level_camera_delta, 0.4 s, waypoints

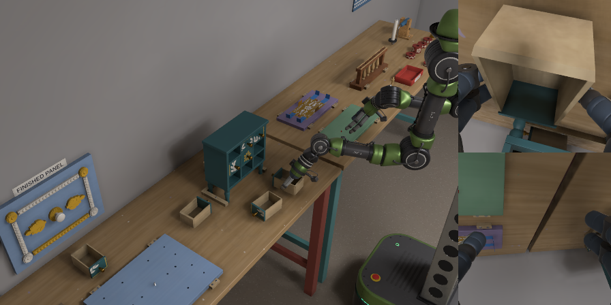R 515 1216 1793, -58 81 13, -36 -10 -93, 95, tips 0 -57 145, 12 55 147, -12 56 147. L 219 1330 1550, -29 87 41, -58 18 -79, 66, tips 0 41 145, 12 -41 147, -12 -43 147. Base. Camera 1375, -1 61 80, 100 2 0

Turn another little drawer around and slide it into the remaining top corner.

R500500500500500500501t500500500i500500500m500501500 L500446501500500500485t500474495i500521497m500522497 B500500500
